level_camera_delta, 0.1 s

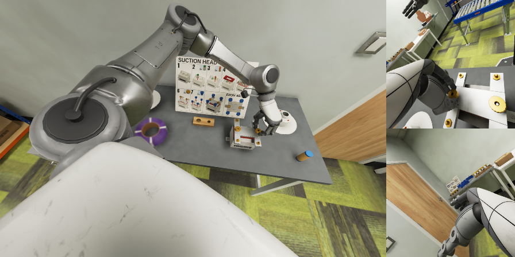R 575 292 -110, 34 17 92, 94 -6 -34, 104, tips 9 -10 133, 25 112 135, 7 113 135, -11 113 131. L 300 496 318, -3 100 -2, -52 0 86, 18, tips 16 -32 134, 25 -66 135, 6 -66 135, -11 -47 60. Base. Head 38 57. Camera 618, 0 84 55, 100 0 0

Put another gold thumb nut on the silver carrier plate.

R500500500500500500500 L500501500499536499485t498491498i499505498m500503499r500500500 B500500500 E499500
